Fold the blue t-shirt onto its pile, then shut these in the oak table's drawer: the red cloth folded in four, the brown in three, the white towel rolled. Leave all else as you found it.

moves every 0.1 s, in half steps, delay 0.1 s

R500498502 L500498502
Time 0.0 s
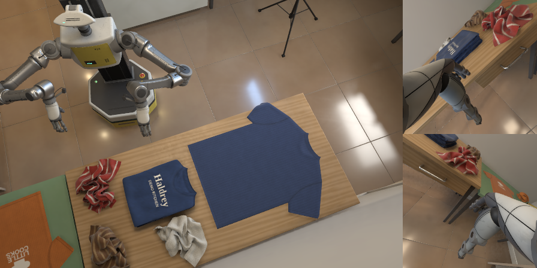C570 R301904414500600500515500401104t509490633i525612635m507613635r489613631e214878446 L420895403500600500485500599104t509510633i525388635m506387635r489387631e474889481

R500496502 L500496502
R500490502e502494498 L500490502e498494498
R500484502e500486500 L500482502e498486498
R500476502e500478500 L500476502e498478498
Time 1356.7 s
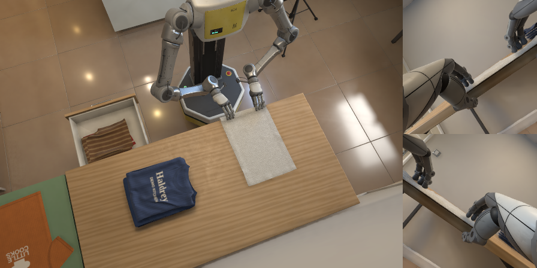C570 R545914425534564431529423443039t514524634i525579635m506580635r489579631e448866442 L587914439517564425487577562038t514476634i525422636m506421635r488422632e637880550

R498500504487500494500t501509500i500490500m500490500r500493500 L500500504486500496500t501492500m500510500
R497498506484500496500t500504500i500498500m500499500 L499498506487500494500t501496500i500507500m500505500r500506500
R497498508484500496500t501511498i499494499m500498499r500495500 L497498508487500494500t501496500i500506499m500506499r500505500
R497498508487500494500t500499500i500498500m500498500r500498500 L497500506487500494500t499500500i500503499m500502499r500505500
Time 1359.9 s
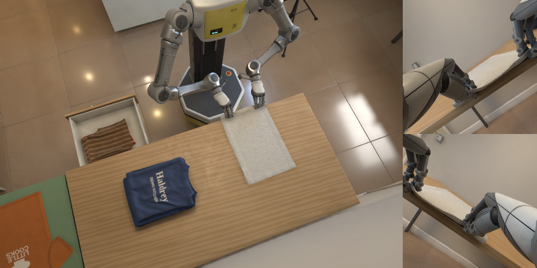C570 R545909425528581448535441427002t517539636i526557636m507559638r489552632e445860437 L587909439510581442482559579002t516461636i526444636m507442637r488448631e639879550

R501492494529500511500t503528489e498474480 L502492496531498510500t503478492i496512495m499507496e510492465
R501492494531500512500t503528489e499470478 L501492494531500510500t503477492i495513495m499508496e513488457
R501492494531502512500t504528489e501470476 L503494494533500510500t503475491
R501492494531502510500t504528489e503466474 L503494494533500510500t503474491i496513495
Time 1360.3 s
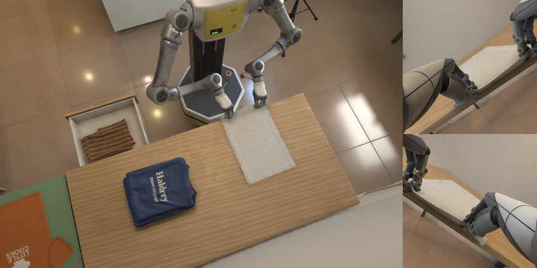C570 R545908424521592468539462416002t516539636i525556636m506558637r489552632e444854433 L587908438504592462477538590001t516462636i526446636m507444636r488448631e641877543

R501494492531500512500t504528489 L503494494531500510500t503473490i496514494m499508496
R501494492533500512500t504529489 L503492494531500510500t503472490
R501492492531500512500t504529489 L503492494533500510500t504471489i495515494
R501492494531500512500t504529489 L503494494533500510500t503472489
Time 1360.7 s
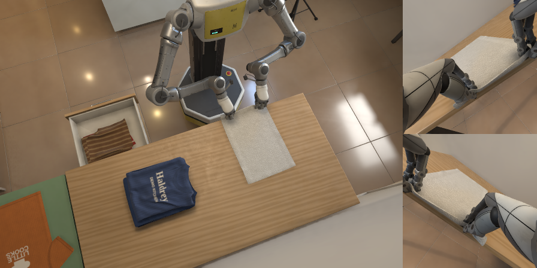C570 R546908423512599494541490409002t516538636i525556636m506558637r489551632e445845426 L587908438495599488475510596001t516461636i526445636m507444636r488448631e645873530

R501494492531500512500t504529489 L503494494533500510500t503472489
R503494492531500512500t504529489e513456471 L503494494531500510500t503472489i493514494
R501494492531500512500t504529489e515454472 L503494492531500510500t503472489
R501496492531500510500t504529489e517458476 L505496493531500510500t503472489
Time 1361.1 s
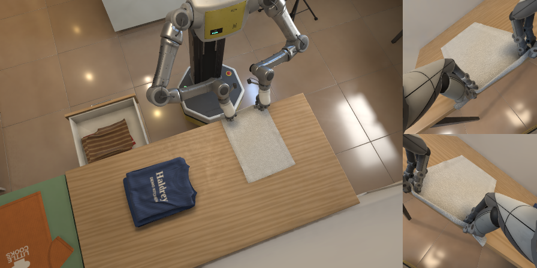C570 R546907423504599515541512410002t516538636i525556636m506558637r489551632e447839422 L587907437488599509476488596000t517461636i529447635m507444636r488448631e646870523

R503498490529500510500t504529489 L505496491529500510500t503472489
R501498488527500509500t504529489 L505496491527500509500t503473489e503478456
R501498488525502511500t504529489 L505498491527500509500t503473490e501478458
R501498488525502511500t504529489 L505500491527498509500t503472490e497482459
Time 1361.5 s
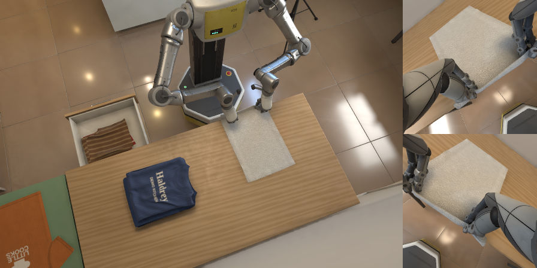C570 R546907422497593537540535415002t516538636i525555636m506558637r489551632e450831417 L588907436480593531478465591000t517461636i527446636m507444636r488448631e647866513

R501500488527500509500t504529489 L505500491525498509500t503472490
R503500488527500509500t504529489 L505500491525500509500t503472490
R503500488527500511500t504529489 L505500491527500509500t503472489
R501500488525500511500t504529489 L505502489527500509500t503472489m499509496
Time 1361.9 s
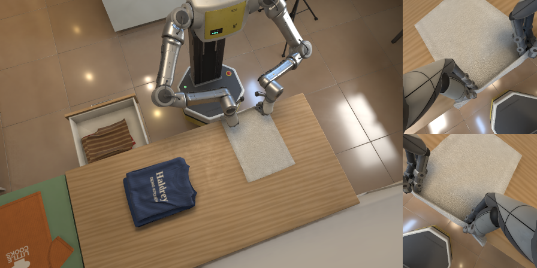C570 R547907420491583555536554424002t516538636i525555636m506558637r489551632e455826414 L588907435474583549481446582000t517461636i528446636m506444636r488448631e646862505

R501502490525500509500t504529489 L505502491527500509500t503472489
R501502490527500509500t504529489 L505500491527498507500t503472489
R501502490525500509500t504529489 L503500490525498507500t503472489
R501502488517500506500t504529489 L505502491517500506500t503472489
